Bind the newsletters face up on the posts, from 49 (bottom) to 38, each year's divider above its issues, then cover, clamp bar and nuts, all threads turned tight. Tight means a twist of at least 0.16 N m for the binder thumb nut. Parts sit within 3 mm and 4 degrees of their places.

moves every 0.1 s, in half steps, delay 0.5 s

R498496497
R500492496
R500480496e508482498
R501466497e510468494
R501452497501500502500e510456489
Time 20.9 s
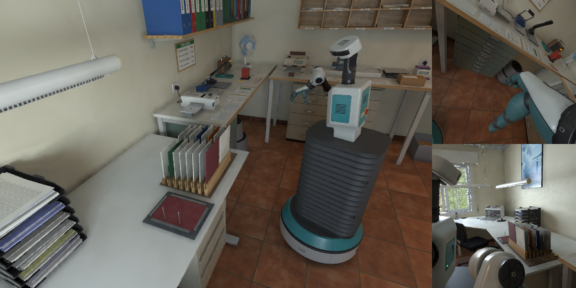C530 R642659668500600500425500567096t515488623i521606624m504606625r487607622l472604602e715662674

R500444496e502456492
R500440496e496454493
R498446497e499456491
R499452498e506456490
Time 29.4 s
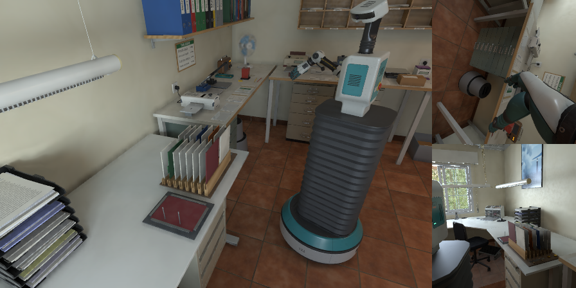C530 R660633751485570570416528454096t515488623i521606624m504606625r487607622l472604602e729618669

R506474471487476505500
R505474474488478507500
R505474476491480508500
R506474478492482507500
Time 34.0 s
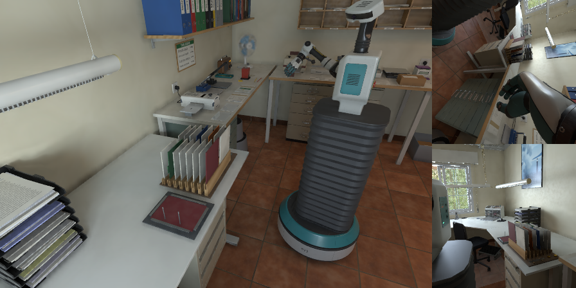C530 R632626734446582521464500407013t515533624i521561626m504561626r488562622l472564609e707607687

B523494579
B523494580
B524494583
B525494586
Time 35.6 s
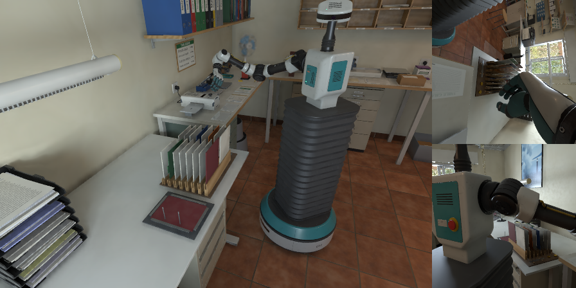C530 R484626651451582470553500415013t515533624i521561626m504561626r488562622l472564609e567607682

B520495567
B518495562
B516495558
B515495555
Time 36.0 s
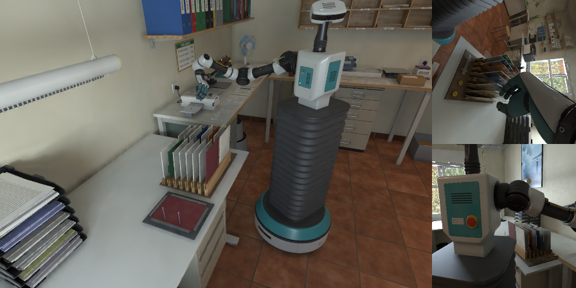C530 R463626611460582459571500430013t515533624i521561626m504561626r488562622l472564609e536607661

B514496548
B512497543
B510497536
B509497530
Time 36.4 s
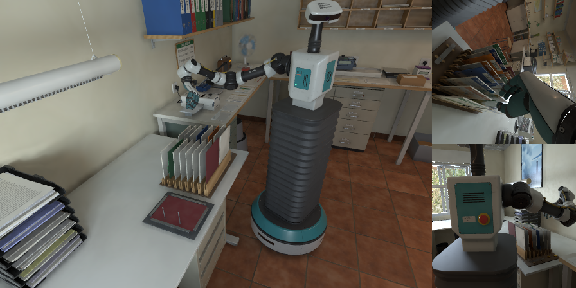C530 R453626573469582452584500445013t515533624i521561626m504561626r488562622l472564609e515607637

B507498524
B505499517
B503499511
hold
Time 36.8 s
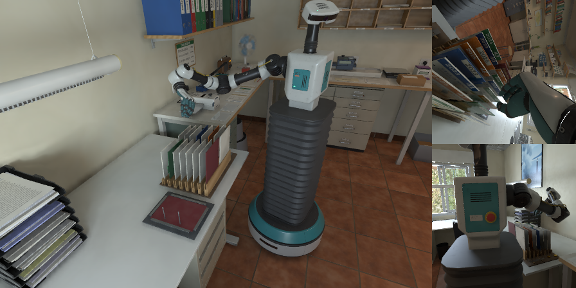C530 R450626546476582448591500458013t515533624i521561626m504561626r488562622l472564609e503607618

hold
hold
hold
hold
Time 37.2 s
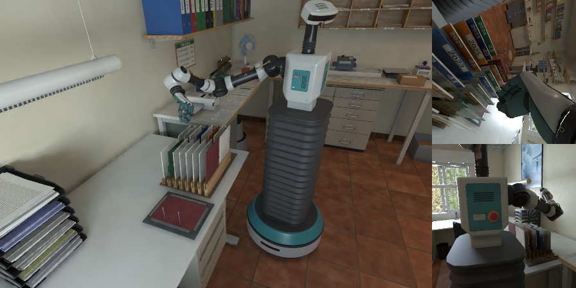C530 R451626531480582446594500465013t515533624i521561626m504561626r488562622l472564609e498607607

R503508501
R503522501499498498500
R502544503500496496500
R502562503499494494500
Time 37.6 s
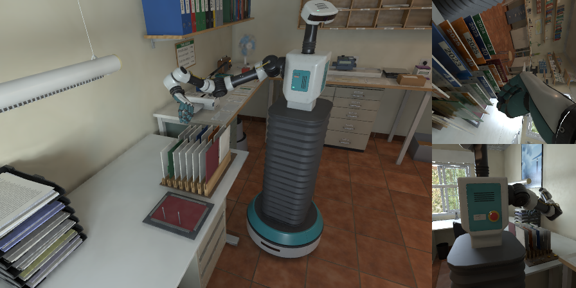C530 R451626530480582446594500466013t515533624i521561626m504561626r488562622l472564609e497607606

R503580505498494492500
R505584504496494493500
R505578504
R502566503499498498500
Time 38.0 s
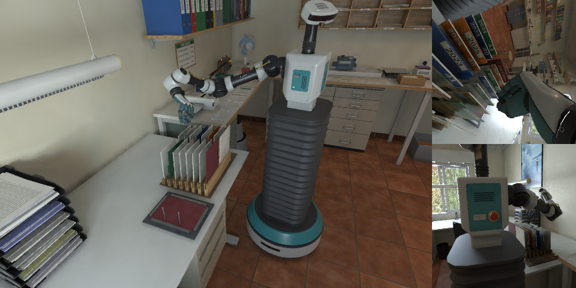C530 R451628530481582446594500466013t515533624i521561626m504561626r488562622l472564609e497608606

R502550503
R501538502
R499526503
R499520503500500500500
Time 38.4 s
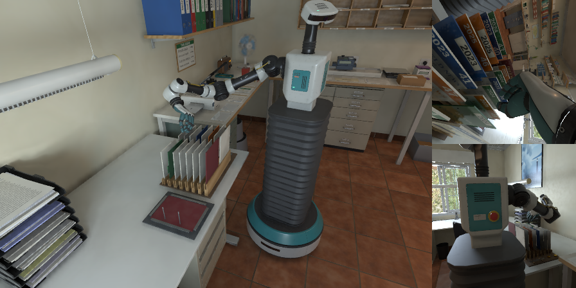C530 R451643531487582444595494470013t515533624i521561626m504561626r488562622l472564609e499613604

R501512502m500501500
R503506501
R503502501m500502500
hold
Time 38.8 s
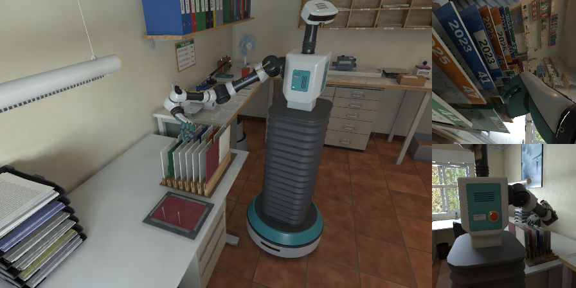C530 R451654531489582443595493471013t515533624i521561626m504561626r488562622l472564609e501616601

hold
Rm500503501
hold
Rt500505500i500494500m500497501r500494500l500495500
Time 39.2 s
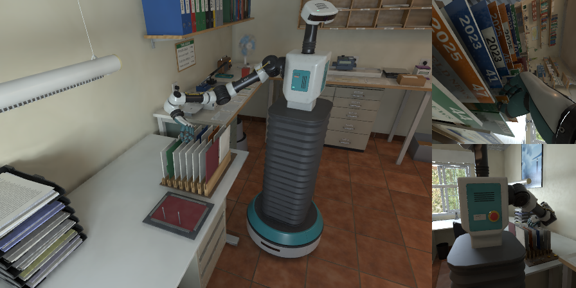C530 R450658532489581443595493471013t515533624i521561626m504560625r488562622l472564609e501617599

Rm500496501
Rt500505500i500494500m500495500r500494500l500495500
Rt500505500i500494500m500494500r500494500l500495500
Rt500505500i500494500m500494500r500495500l500495500
Rt500507498i500496498m500498499r500496499l501494500
Rt502521491i499490495m501497497r501496498
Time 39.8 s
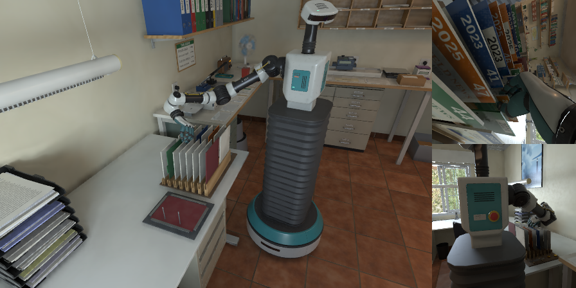C530 R450658532489581443595492471009t515535625i521559626m504559626r487559622l472561609e501617599

Rt504534482i498485492m501494495r501495498
R504492500t505535480i498482491m501492495r501494498l500499500
R504486500t505534482i500480491m500490495r501494497l500498500
R505472501501498502500r501492496
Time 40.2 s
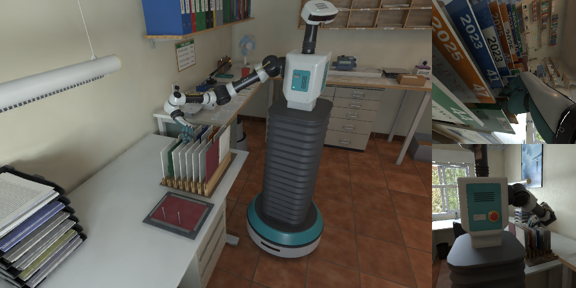C530 R450658532489582443595493471001t515537626i521553626m504553626r487553623l472555609e501617599

R505454501500498504500t504533482
R504432500501496509500r501494497
R504414500500494512500
R504396500496492514500
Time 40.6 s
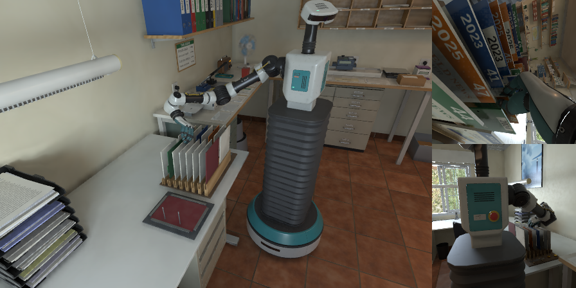C530 R450658531489582443595493471000t515541624i521553625m505554625r487554623l473551609e501617599

R507382500492494514500i500478489r500497499
R507376500489496513500
R510366501484496512500
R510366501481496511500
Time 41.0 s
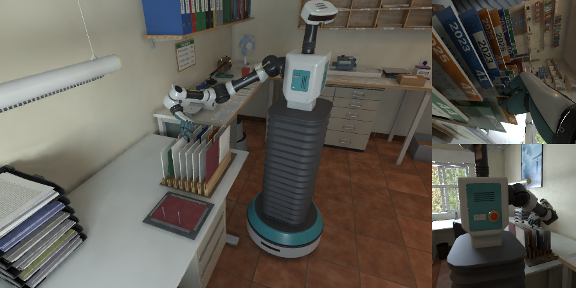C530 R450649531487582444596497473000t516541624i519554626m503553625r487553622l473550609e500615601

R512368500480498509500
R515374498482500506500
R523384496484500500500t501532483
R537404492491502489500
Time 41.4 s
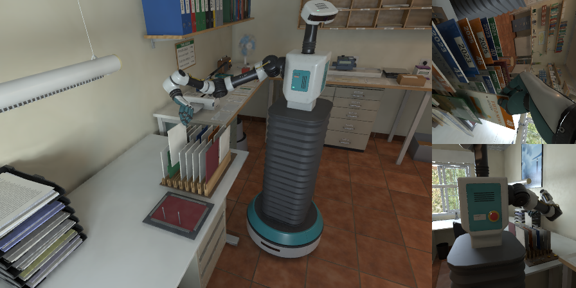C530 R451626531481577439597505477000t517541624i520554626m503552625r487551621l473550609e498608606

R556424485498506478500
R577442480507508465500
R594454479515508454500
R605464482521508448500
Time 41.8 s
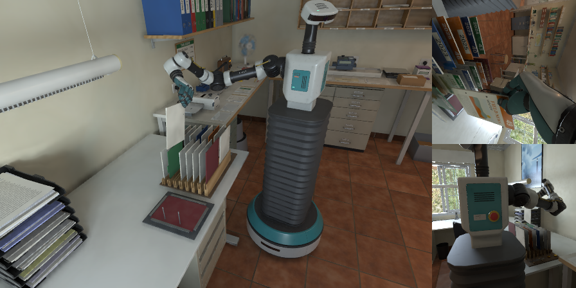C530 R453601531478568430597508477000t517541624i520554626m503552625r487550621l473550609e495598611

R612472485527508447500
R609484492532508448500
R606498498536510451500
R599516502539512456500
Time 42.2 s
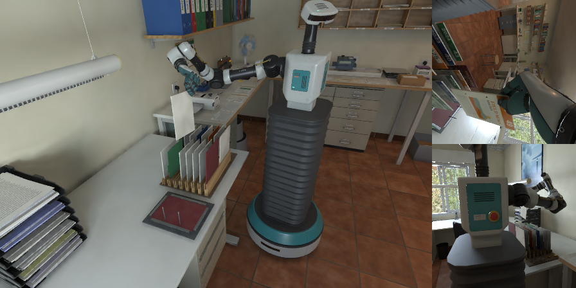C530 R464588528487572432596491473000t517541624i520554626m503552625r487551621l473550609e494595611

R598534505544516460500
R592542506542516466500
R586544508540514469500
R567532507531510475500t500532483
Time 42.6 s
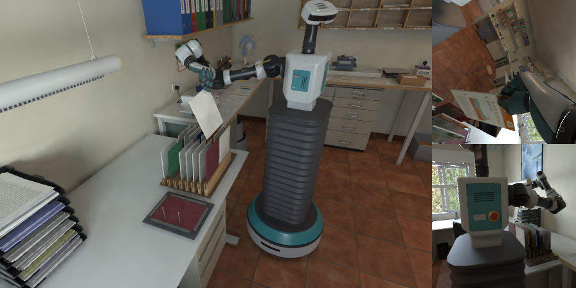C530 R486584526511584447586465463000t517541624i520554626m503552625r487551621l473550609e494596610

R548522507522508482500
R530512503513504490500
hold
hold
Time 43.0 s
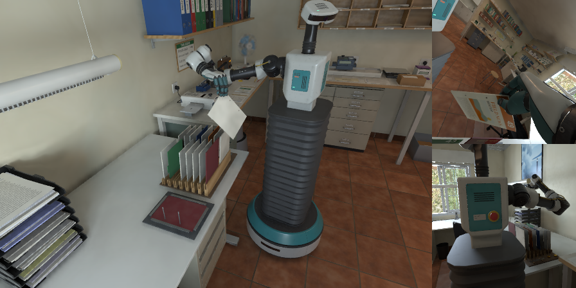C530 R505592527530591470571458444000t517541624i520554626m503552625r487551621l473550609e496596616

R502496499
hold
Rt500532483l500506500
hold
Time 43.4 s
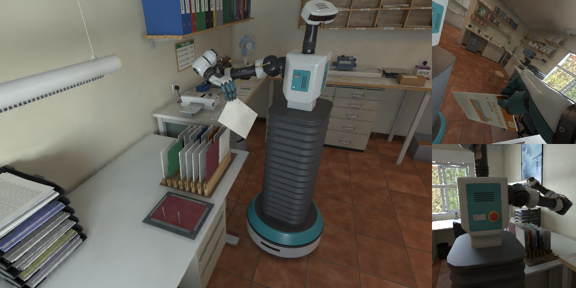C530 R514597529539590482564459435000t516541624i520554626m503552625r487551621l473550609e497596621

hold
Rl501500499
Rl502498498
Rl502497498
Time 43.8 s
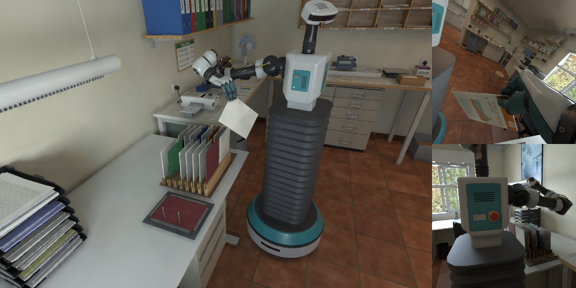C530 R514597529539590482564459435000t516541624i520554626m503552625r487551621l473550609e497596621

hold
hold
hold
hold
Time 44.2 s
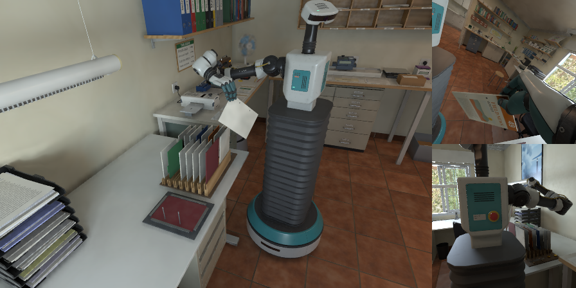C530 R514597529539590481564459435000t516541624i520554626m503552625r487551621l473555609e497596621

hold
hold
R502496496
hold
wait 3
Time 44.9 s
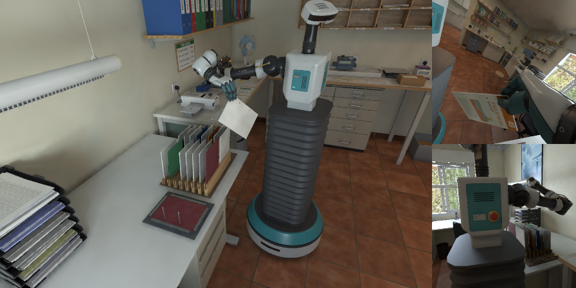C530 R514597529539590481564459435000t516541624i520554626m503552625r487551621l475552607e497596621

B504501501
B512504502
B520507503
B528510504
R499500487 B535512505
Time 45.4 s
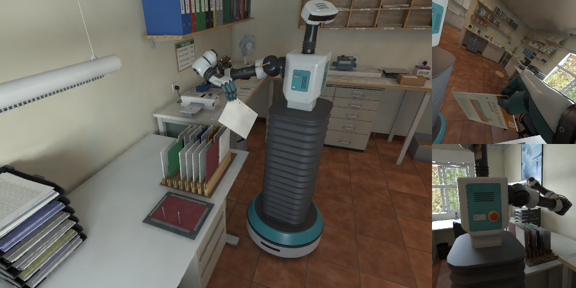C530 R514596529539590481564459435000t516541624i520554626m503552625r487551621l475552607e497596620

B542515505
B546516506
B548517507
B549517507
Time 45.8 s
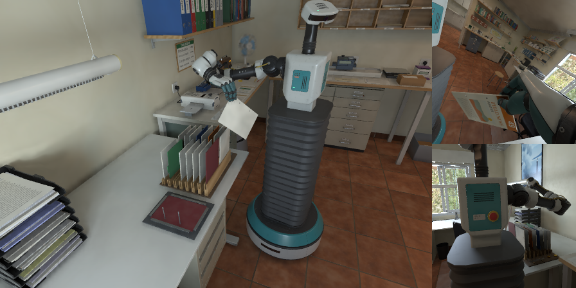C530 R514596525539590481564459435000t516541624i520554626m503552625r487551621l475552607e495597615

B550518507
B548517506
B545516506
B541514506
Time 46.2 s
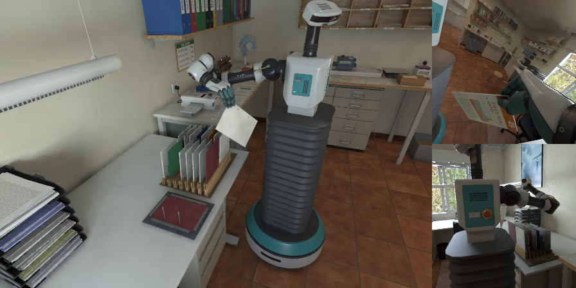C530 R511596505539590482565459436000t516541624i520554626m503552625r487551621l475552607e491597596

B535512505
B528510504
B520507503
B512504502
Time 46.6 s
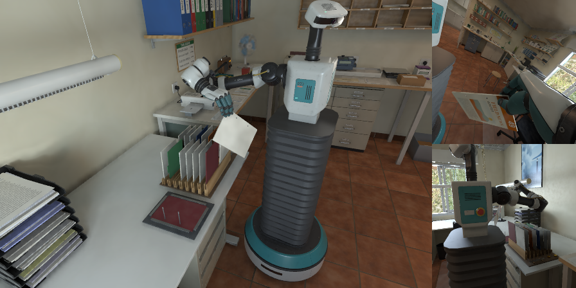C530 R507597482540590483566459437000t516541624i520554626m503552625r487551621l475552607e487596572

B505501500
B504499500
B508498501
B514498502
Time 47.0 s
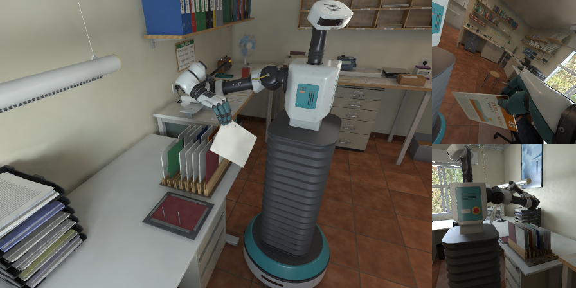C530 R505597464540590484567459438000t516541624i520554626m503552625r487551621l475552607e483596556

B519497502
B524496503
B528495504
B533494504
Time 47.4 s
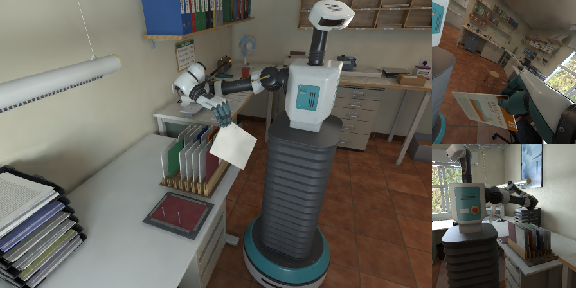C530 R505596461540590484568459439000t516541624i520554626m503552625r487551621l475552607e482595552

B537493504
B540492505
B543492506
B547492506
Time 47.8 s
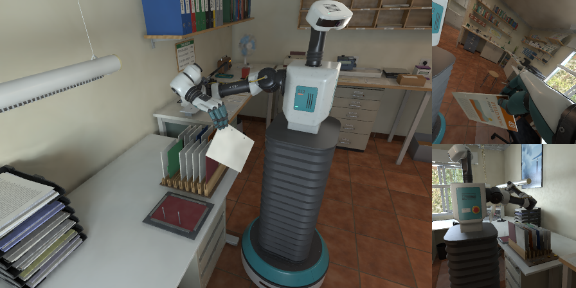C530 R501597454540590484568459439000t516541624i520554626m503552625r487551621l475552607e477597544

B549492506
B551491507
B553490507
B553490507
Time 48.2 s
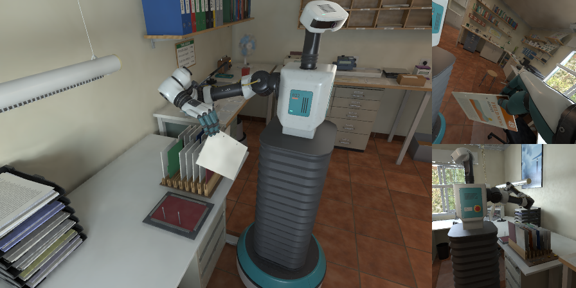C530 R492596441540590484569459440000t516541624i520554626m503552625r487551621l475552607e467596531

B553491507
B555491507
B553491507
B552491507
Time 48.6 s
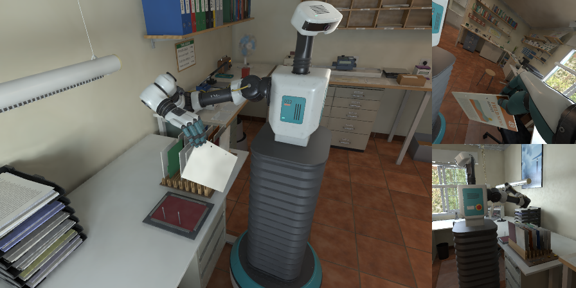C530 R481596423540590485570459441000t516541624i520554626m503552625r487551621l475552607e455596512

B551491506
B549491506
B546492506
B543492506
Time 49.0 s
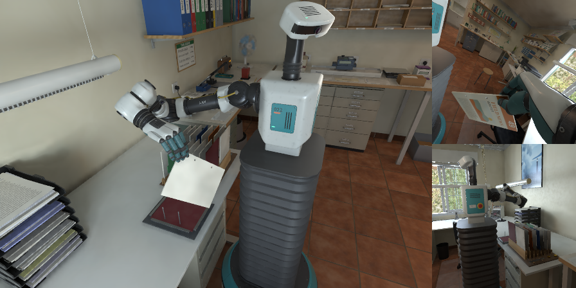C530 R468597402541590486571459443000t516541624i520554626m503552625r487551621l475552607e440596491

B540493505
B536493505
B532494504
B528495503
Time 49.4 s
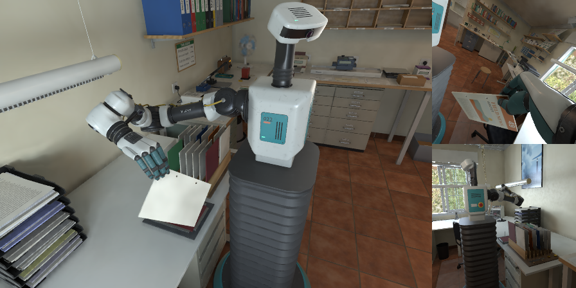C530 R457597382541590487572459444000t516541624i520554626m503552625r487551621l475552607e428596470

B523496503
B518497502
B513498502
B508498501
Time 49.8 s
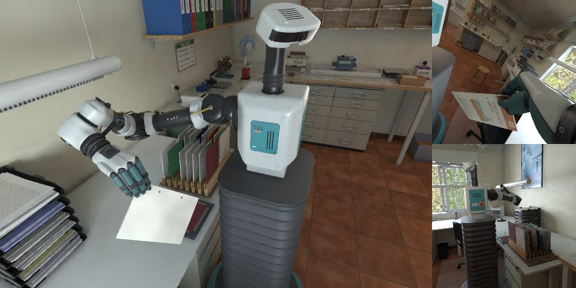C530 R448597366541590488573459445000t516541624i520554626m503552625r487551621l475552607e417596454

hold
hold
hold
hold
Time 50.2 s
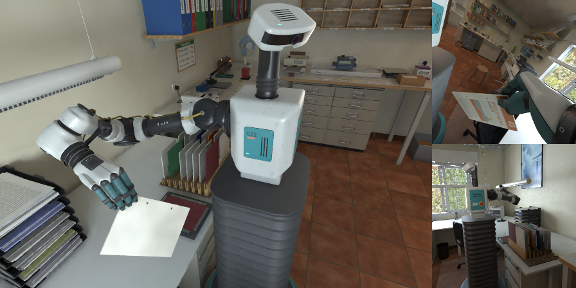C530 R443597356541590488573459446000t516541624i520554626m503552625r487551621l475552607e412596444

hold
hold
hold
hold
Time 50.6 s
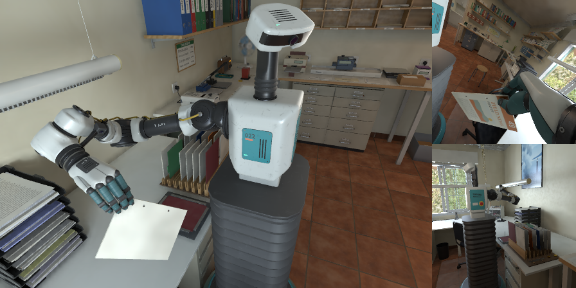C530 R442597355541590488574459446000t516541624i520554626m503552625r487551621l475552607e410596443

R503498501
R500506504505502501500
R494518510513504502500
R488536519525506504500
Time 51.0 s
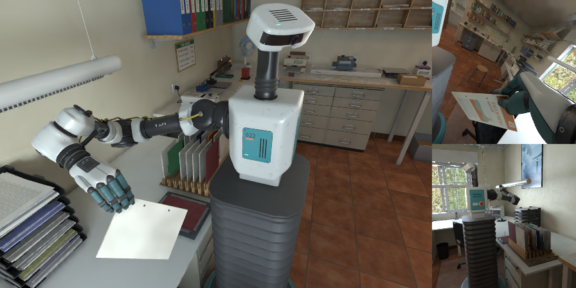C530 R442597355541590488574459446000t516541624i520554626m503552625r487551621l475552607e410596442

R480552528536510506500
R474564539546512510500
R469572546551514512500
R469572553554516512500
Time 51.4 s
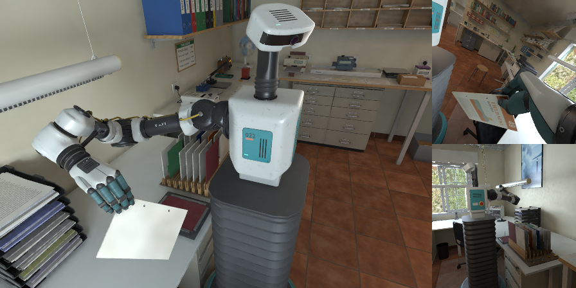C530 R442598355541591490573460445000t516541624i520554626m503552625r487551621l475552607e410596443

R469570558555516514500
R469562562555516514500
R470558564554516517500
R471550566554516517500
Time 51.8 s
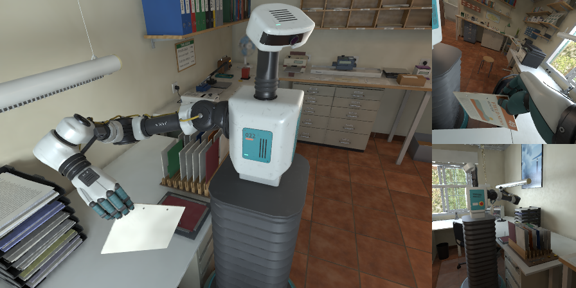C530 R437609362537592510570479432000t516541624i520554626m503552625r487551621l475552607e411596445

R471548566552518518500
R471548566553520515500
R477548563550522510500
R483552559548526502500
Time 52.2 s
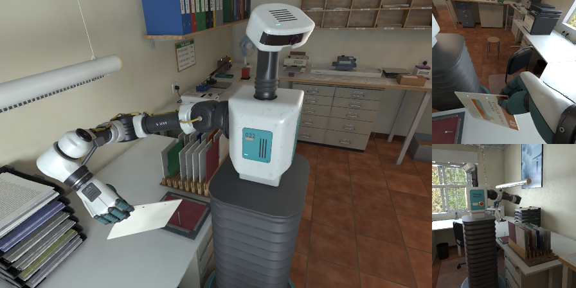C530 R430623375532586540562512423000t516541624i520554626m503552625r487550621l475552607e411594449

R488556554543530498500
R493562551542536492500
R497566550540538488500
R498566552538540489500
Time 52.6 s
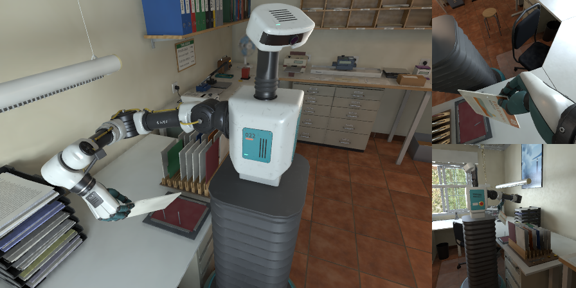C530 R424633389531570564550546426000t516541624i520554626m503552624r487550621l475552607e412592453

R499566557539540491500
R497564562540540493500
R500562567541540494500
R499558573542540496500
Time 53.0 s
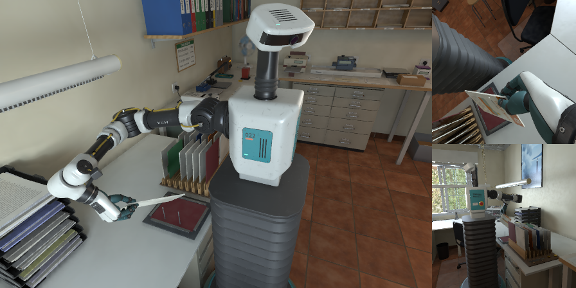C530 R422644400549548573536565433000t515541624i520554626m503552624r487550621l475552607e412592456

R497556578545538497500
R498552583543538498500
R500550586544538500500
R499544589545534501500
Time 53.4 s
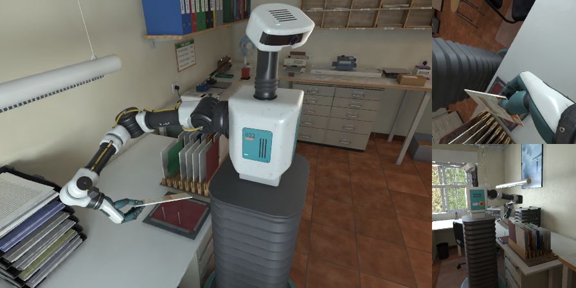C530 R423657412571524566524580444000t515540624i520554626m503552624r487550621l475552607e414593459

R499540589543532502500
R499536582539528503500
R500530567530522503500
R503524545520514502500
